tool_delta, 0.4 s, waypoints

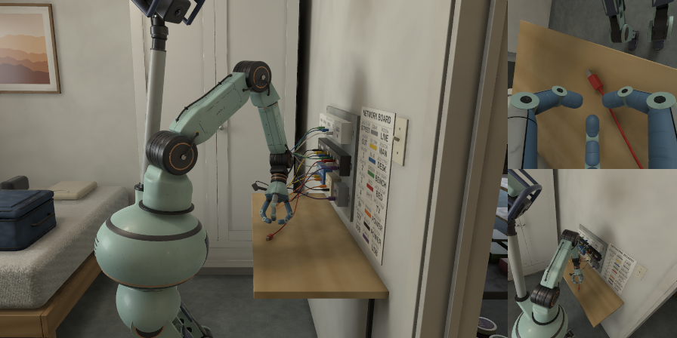R 76 493 1271, -12 79 -60, 16 62 77, 28, tips 0 -22 132, 19 11 132, -19 11 133. Base. Camera 1344, 0 23 97, 100 -1 0

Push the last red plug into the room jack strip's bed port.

R500507509499504506501t500500500i501501500m500500500
